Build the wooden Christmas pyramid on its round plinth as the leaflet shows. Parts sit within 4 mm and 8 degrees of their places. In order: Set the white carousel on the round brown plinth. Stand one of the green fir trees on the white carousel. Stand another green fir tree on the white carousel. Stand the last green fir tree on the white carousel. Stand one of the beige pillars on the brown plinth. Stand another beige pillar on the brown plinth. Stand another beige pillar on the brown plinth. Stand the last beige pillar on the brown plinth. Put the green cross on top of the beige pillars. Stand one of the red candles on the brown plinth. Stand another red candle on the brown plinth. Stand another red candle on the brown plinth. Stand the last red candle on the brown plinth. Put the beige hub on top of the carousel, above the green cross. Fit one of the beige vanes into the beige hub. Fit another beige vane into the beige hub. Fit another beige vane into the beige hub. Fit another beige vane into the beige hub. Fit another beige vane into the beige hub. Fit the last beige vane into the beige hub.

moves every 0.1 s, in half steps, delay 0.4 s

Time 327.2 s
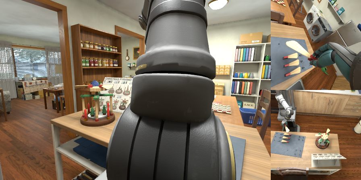C509 R539505390499600501600501495008t512530605i520550606m505550606e515464311

B509570500
B510573500
B510575500
B510576500
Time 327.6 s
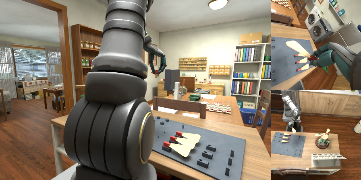C509 R521506406499600501600501495008t512530605i520550606m505550606e497464326

B510576500
B510574500
B510572500
B510569500
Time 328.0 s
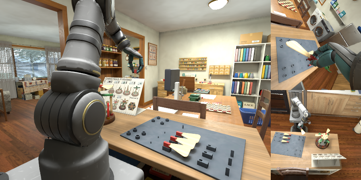C509 R497506425499600501600501495008t512530605i520550606m505550606e473464345

B509565500
B508560500
B507554500
B507547500
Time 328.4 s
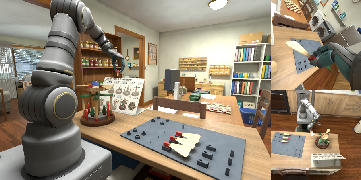C509 R474506444499600501600501494008t512530605i520550606m505550606e451464364

B506540500
B504532500
B503523500
B502514500
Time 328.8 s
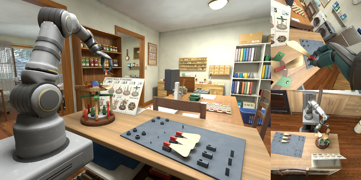C509 R456506458499600501600501494008t512530605i520550606m505550606e433464378

hold
hold
hold
hold
